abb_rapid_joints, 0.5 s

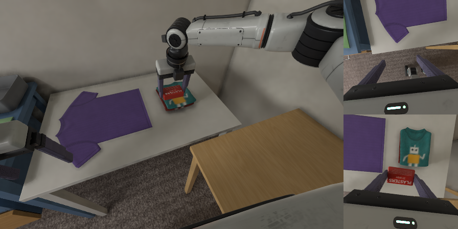R joints 101 25 -107 77 92 -71 49, 606 -139 942, 24 2 -97, 6 -100 0, 89. L joints 107 70 -99 134 89 -88 70, 365 270 978, 17 2 -99, 11 -99 0, 112. Torso joints 368. Base. Head -14 49. Camera 147 -19 1334, 64 -16 -75, -25 -97 0
T_ROB_R: MoveAbsJ [100.7,25.1,-107.0,76.9,91.9,-70.7,48.8], vmax, fine, tool0;
T_ROB_R: g_MoveTo 89.1;
T_ROB_L: MoveAbsJ [106.5,70.0,-98.7,134.3,89.5,-87.6,70.1], vmax, fine, tool0;
T_ROB_L: g_MoveTo 112.5;
Set_torso [368.2];
Set_base [0.0,0.0,0.0];
Set_head [-14.3,48.7];

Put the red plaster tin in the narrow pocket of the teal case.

T_ROB_R: MoveAbsJ [100.8,25.3,-107.0,77.1,91.8,-70.7,48.7], vmax, fine, tool0;
T_ROB_R: g_MoveTo 79.5;
T_ROB_L: MoveAbsJ [106.6,69.9,-98.7,134.3,89.5,-87.6,70.2], vmax, fine, tool0;
Set_base [-113.1,7.3,-8.0];
Set_head [-14.3,48.6];
